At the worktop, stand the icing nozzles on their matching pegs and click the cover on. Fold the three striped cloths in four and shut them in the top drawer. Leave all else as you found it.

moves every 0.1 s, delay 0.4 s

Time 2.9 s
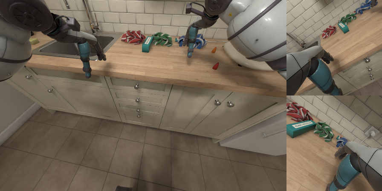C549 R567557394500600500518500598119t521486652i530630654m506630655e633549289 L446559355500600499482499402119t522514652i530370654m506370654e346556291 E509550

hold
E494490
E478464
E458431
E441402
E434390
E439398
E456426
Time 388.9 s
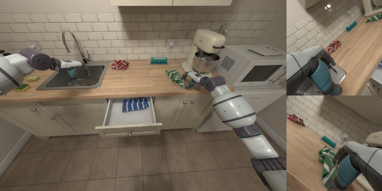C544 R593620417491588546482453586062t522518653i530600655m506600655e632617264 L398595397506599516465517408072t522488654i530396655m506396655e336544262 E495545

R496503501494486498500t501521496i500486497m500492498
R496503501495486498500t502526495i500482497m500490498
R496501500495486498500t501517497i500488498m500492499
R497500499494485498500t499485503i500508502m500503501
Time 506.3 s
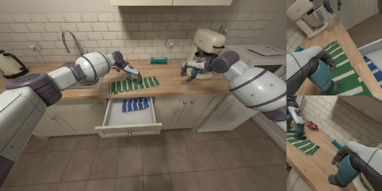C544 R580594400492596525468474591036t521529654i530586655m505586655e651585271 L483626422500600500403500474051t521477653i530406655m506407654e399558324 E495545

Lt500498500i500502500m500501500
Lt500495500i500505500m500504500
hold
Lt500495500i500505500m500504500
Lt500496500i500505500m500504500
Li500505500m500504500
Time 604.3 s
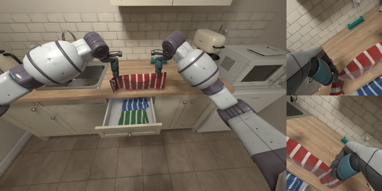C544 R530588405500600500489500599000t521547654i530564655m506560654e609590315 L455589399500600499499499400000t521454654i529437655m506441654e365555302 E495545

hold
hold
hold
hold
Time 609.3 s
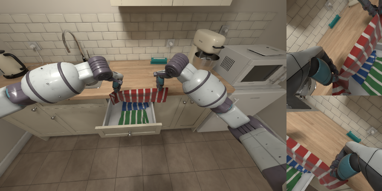C544 R531606386500600498486502599000t521547654i530564655m506560654e619601300 L457607381481598504470498405000t521454654i529437655m506441654e360560295 E495545

R499507520497500500500 L498506521497498500500
R499507521497500499500 L498507521497498500500
R498507521498500499500 L498507522497497500500
R498507522498500500500 L498508522497497500500e512499512
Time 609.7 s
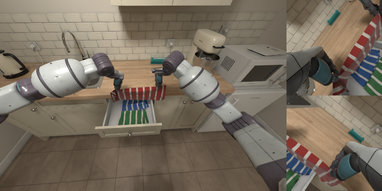C544 R530608393501600493486508599000t521547654i530564655m506560654e615600304 L456609388480598498471492405000t521454654i529437655m506441654e363560299 E495545

R497508522497500500500e489494511 L498508522497497499500e513498512
R498507523497500499500 L498507522497496499500
R498507522498500499500 L497506523497496500500
R497508522498500500500 L498508522497497500500
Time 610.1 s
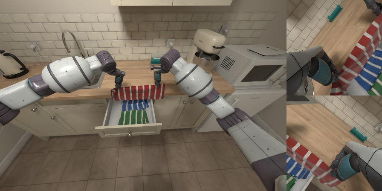C544 R530612403502599487486513598000t521547654i530564655m506560654e608599310 L455613398481598491475487404000t521454654i529437655m506441654e370561305 E495545

R498507522497500500500 L498506523498497500500
R498506522497500500500 L498506522498497499500
R498505522498500499500 L498505522497497499500
R498506521498500499500 L497506521497496499500
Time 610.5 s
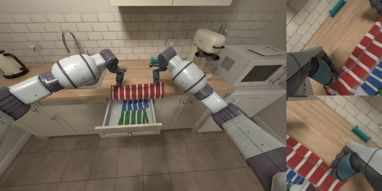C544 R529615412503598482486518597000t521547654i530564655m506560654e602596315 L455616407482597485480481404000t521454654i529437655m506441654e376562310 E495545

R498505521498500499500 L498505522498496499500
R498505521498500500500 L497506521498497499500e515498511
R498504521498500500500 L498505520498497498500e516497511
R498504519 L498503519498497498500e516498510
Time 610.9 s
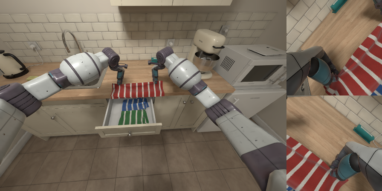C544 R529618421503597477486523596000t521547654i530564655m506560654e595593320 L454618417484597479485477404000t520454654i529437655m506441654e383562315 E495545

R498502518499500499500 L498503519498497498500
R499504517 L498504517499497499500
R498502517 L498503517500497499500
R499502515 L498501515501498498500
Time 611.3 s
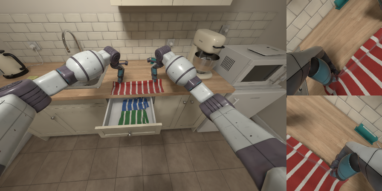C544 R528620430503596474486526595000t521547654i530564655m506560654e588589325 L453620425488596475489474404000t520454654i529437655m506441654e391561319 E495545

R499502512 L498501512501498498500
R499501509 L499501509
R499500507 L499500507500499500500
hold
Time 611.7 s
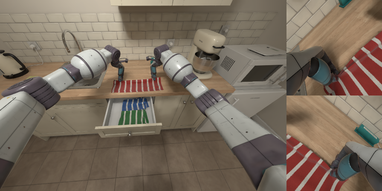C544 R528621437504596472487528595000t521547654i530564655m506560654e583585329 L453622432491596473492472404000t520454654i529437655m506441654e397562323 E495545

L500500501
L500501500501500500500
L500500500
hold
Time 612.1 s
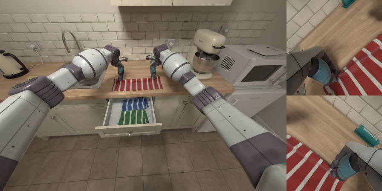C544 R527621440504596473487528595000t521547654i530564655m506560654e580584330 L452622435493596473493472404000t520454654i529437655m506441654e400561324 E495545

hold
hold
Rt501515495i499489496m500498498 Lt502484495i500510497m500502499
Rt501503497i500501499m500508500 Lt502496497i501498499m500491500
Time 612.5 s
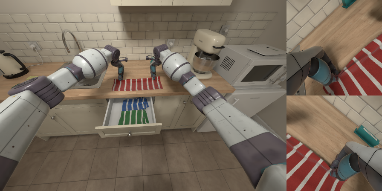C544 R527621440504596473487527595000t521547654i530564655m506560654e580584330 L452622435493596473493473404000t520454654i529437655m506441654e399562324 E495545

Rt500489499i500516500m500519500 Lt501510499i501483500m500477502
Rt500483499i500521500m500524501 Lt501517500i500477501m500473502
Rt500481500i500523500m500517500 Lt500519500i500479499m500481500
Rt500490500i500511499m500510500 Lt500511500i500489499
Ri500503499 Lt500504500i500497499
hold
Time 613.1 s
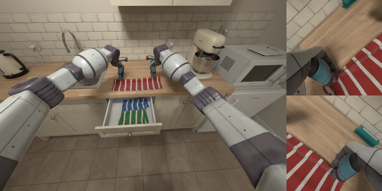C544 R527621440504596473487527595007t522543653i530571655m506572654e580584330 L452622435493596473493473404008t521456652i530429655m505427655e399562324 E495545

hold
hold
R500497503 L500497502t500501500i500499500m500499500
R500494506 L500494504t500505500i500495500m500495500
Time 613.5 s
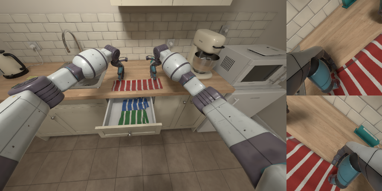C544 R527621440504596473487527595036t521529653i530587654m506586654e580584330 L452622435493596473493473404037t521471653i530413654m505414654e399562324 E495545

R499490508 L500489507t500507500i500493500m500493500
R500488507500501501500 L500488507499500500500
R501485505 L500487505
R503485502501500501500 L500487503500502499500
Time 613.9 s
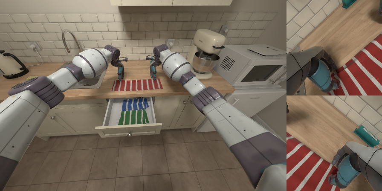C544 R527620440504596473487527595036t522529653i530587654m506586654e579583331 L452621436493596473493473404038t521471653i530413654m505413654e400561324 E495545

R507483498504498501500 L501486501502506498500
R514481495507498501500e526503493 L501485498504510498500e488495496
R522479491508498501500 L502485496504513498500e485496494
R529479487507498502500 L503484495504513497500e486497494
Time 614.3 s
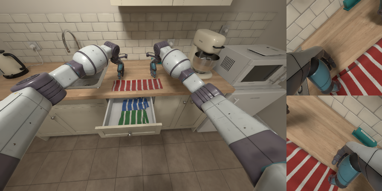C544 R527615443503596473487527595036t522529653i530587654m506586654e578580332 L452616438493596472493472404051t521477653i530407655m505406654e402558326 E495545

R534481484507498502500 L504486494503513497500
R536482484507497502500 L504487494503513497500
R536487483507497502500 L504491495503513497500
R535491483507498502500 L503491495503512497500
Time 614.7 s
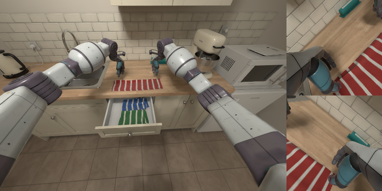C544 R534607441503598483484517597036t522529653i530587654m506586654e592582328 L453610438492597479477477405051t521478653i530406655m505406654e397557324 E495545

R535493481507498502500 L504493495502511497500
R534494480507497503500 L505493494502511498500
R535496478506497503500 L505494494502511498500
R537497476506497502500 L505494494502511498500
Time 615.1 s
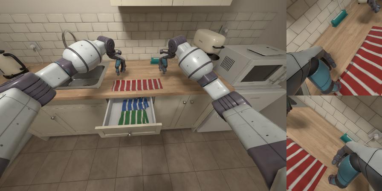C544 R549600434501600494480506598036t522529653i530587654m506586654e608586317 L455605436492599485459483410051t521478653i530406655m505406654e392558321 E495545

R538497475507497502500e542502462 L505496494501511498500
R539497473507497503500 L506495494501510498500
R540498471507497503500 L506496493501510498500
R540499470506497503500 L506496493502511499500
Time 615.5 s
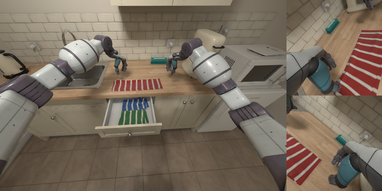C544 R563598425498600505476494597036t522529653i530587654m506586654e624590304 L457602433493599490444488418051t521478653i530406655m505406654e390559320 E495545

R539500471506497503500 L506497493502510499500
R535500473505497502500 L506498494501509498500
R528501478504498502500 L505500495501507498500
R520501485503499502500 L503501497500505499500
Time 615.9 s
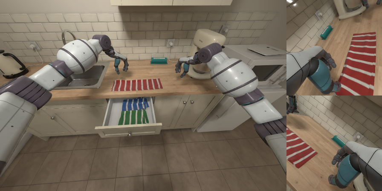C544 R579596413495598517472483594036t522529653i530587654m506586654e642589284 L459600431495600493432491427051t521478653i530406655m505406654e389560319 E495545

R510501493
R503500498
L500501501500500500500
hold
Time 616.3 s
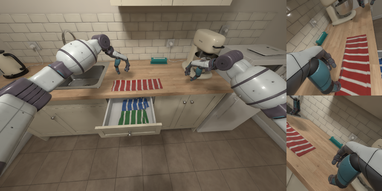C544 R592596403492597524469474592036t521529653i530587654m506586654e653585268 L461599429496600497423495436051t521478653i530406655m505406654e389561319 E495545

R500500500 L501500499e499497500
L508501497500504500500e502498501
L516503496501508499500e506501503
L524508494501512499500
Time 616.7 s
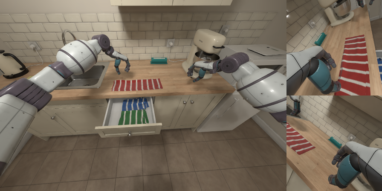C544 R594596402491597525469474592036t521529653i530587654m506586654e654584266 L462600428496600496422495437051t521478653i530406655m505406654e389561319 E495545

L528509493501514499500
L529511492500516499500
L527512493500517499500
L524514494501516498500
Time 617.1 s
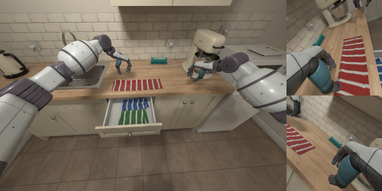C544 R594596402491597524469474592036t521529653i530587654m506586654e654584267 L466601427497600497418496443051t521478653i530406655m505406654e391562320 E495545

L522516493501516498500
L518517494500515499500
L517517495500514499500
L515521495500511500500
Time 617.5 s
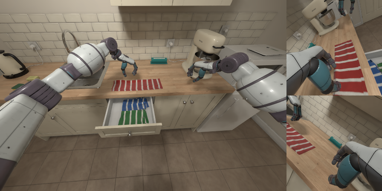C544 R594596402491597524469474592036t521529653i530587654m506586654e654584267 L478605424498600499407498464051t521478653i530406655m505406654e399566323 E495545

L514524495500508500500
L509523497500506500500
L505520499500505500500e507505501
L501517500
